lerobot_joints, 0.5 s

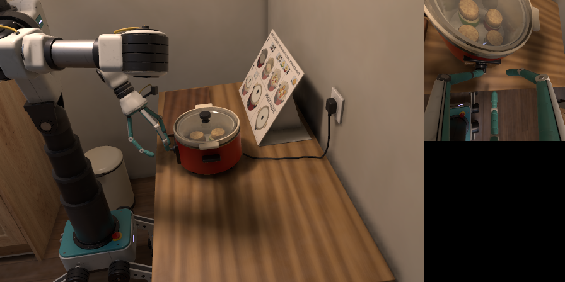R joints 95 26 -118 134 -122 96 49, 361 -152 91, 40 -33 -86, -49 -87 11, 64, tips 0 -37 199, 33 19 199, -34 19 200. Torso joints 397. Camera 456 -1147 807, 6 81 -58, 99 -13 -9
{"j1.pos": 94.9, "j2.pos": 26.2, "j3.pos": -117.9, "j4.pos": 133.7, "j5.pos": -121.6, "j6.pos": 96.0, "j7.pos": 49.4, "grip.pos": 36, "thumb_x.pos": 0.0, "thumb_y.pos": -37.1, "thumb_z.pos": 199.3, "index_x.pos": 33.4, "index_y.pos": 19.5, "index_z.pos": 199.4, "middle_x.pos": -33.8, "middle_y.pos": 19.3, "middle_z.pos": 199.7, "t1.pos": 396.7}

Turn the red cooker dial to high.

{"j1.pos": 103.7, "j2.pos": 27.4, "j3.pos": -105.6, "j4.pos": 140.4, "j5.pos": -107.3, "j6.pos": 96.5, "j7.pos": 46.1, "grip.pos": 72, "thumb_x.pos": 0.0, "thumb_y.pos": -69.4, "thumb_z.pos": 199.5, "index_x.pos": 60.4, "index_y.pos": 34.6, "index_z.pos": 199.6, "middle_x.pos": -60.5, "middle_y.pos": 35.1, "middle_z.pos": 199.9, "t1.pos": 394.9}
